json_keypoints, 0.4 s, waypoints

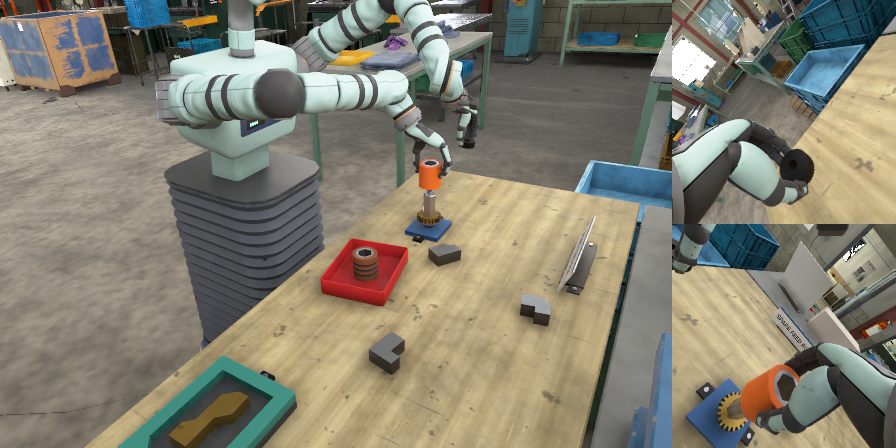R 554 51 157, -1 0 -100, 100 8 -1, 44, tips 13 10 105, 18 67 105, 3 66 106. L 561 249 167, 0 0 -100, -12 -99 0, 31, tips 13 -16 104, 18 -62 105, 3 -59 105. Base. Camera 975 -897 594, -52 70 -48, 82 56 -6
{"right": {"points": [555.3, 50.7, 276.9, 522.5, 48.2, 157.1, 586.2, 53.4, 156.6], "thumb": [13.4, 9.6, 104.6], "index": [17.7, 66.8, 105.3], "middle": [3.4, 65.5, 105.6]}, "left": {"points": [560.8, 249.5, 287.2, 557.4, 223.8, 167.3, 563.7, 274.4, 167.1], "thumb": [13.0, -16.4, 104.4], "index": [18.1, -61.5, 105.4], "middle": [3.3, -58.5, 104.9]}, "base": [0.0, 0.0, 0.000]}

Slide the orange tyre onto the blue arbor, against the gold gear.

{"right": {"points": [555.7, 48.8, 252.2, 530.2, 46.6, 132.4, 579.4, 51.6, 132.0], "thumb": [14.9, 35.8, 99.6], "index": [17.6, 50.2, 102.3], "middle": [3.4, 56.3, 103.2]}, "left": {"points": [560.9, 249.1, 287.5, 558.4, 230.9, 167.6, 562.9, 266.7, 167.5], "thumb": [14.0, -28.4, 102.4], "index": [17.1, -52.0, 103.4], "middle": [3.6, -56.0, 104.0]}}
